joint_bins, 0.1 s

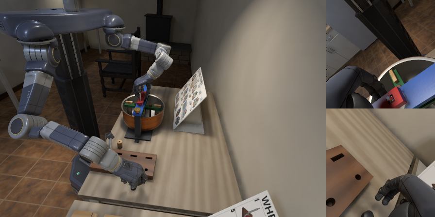R joints 53 48 -68 68 63 -58 -33, 581 -272 55, 0 0 -100, 83 56 0, 44, tips 15 17 124, 24 76 125, 6 76 125, -10 40 66, -22 39 59. L joints 35 76 -83 92 113 -99 -95, 362 96 209, 4 -4 -100, 90 43 2, 23, tips 15 -26 125, 23 -63 125, 6 -64 125, -10 -43 56, -22 -42 51. Torso joints 631. Base. Camera 847 -566 696, -38 73 -57, 86 50 7

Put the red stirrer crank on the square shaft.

128 128 128 128 128 128 128 117 128 128 128 128 128 128 128 128 128 128 128 128 128 128 128 128 128 128 128 128 128 128 22 128 128 128 128 128 128 128 128 128 128 128 128 128 128 128 128 128 128 128
